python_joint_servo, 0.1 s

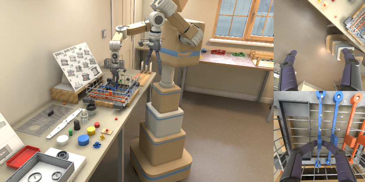R joints 81 2 -106 67 -69 -2 105, 419 -90 88, 2 4 -100, 64 77 4, 5, tips 0 -11 145, 0 11 146. L joints 130 -12 103 94 84 38 -79, 370 423 396, 0 0 -100, 0 -100 0, 126, tips 0 75 146, 0 -74 147. Torso joints 646. Base. Camera 837 1294 725, -36 -83 -43, -92 38 3
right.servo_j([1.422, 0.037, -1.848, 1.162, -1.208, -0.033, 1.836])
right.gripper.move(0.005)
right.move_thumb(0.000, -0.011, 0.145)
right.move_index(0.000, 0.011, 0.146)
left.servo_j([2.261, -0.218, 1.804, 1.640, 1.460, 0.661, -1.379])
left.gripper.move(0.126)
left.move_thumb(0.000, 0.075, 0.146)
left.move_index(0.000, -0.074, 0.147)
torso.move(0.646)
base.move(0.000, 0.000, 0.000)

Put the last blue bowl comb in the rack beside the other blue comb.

right.servo_j([1.409, 0.031, -1.855, 1.143, -1.196, -0.037, 1.824])
right.gripper.move(0.000)
right.move_thumb(0.000, 0.013, 0.131)
right.move_index(0.000, -0.026, 0.123)
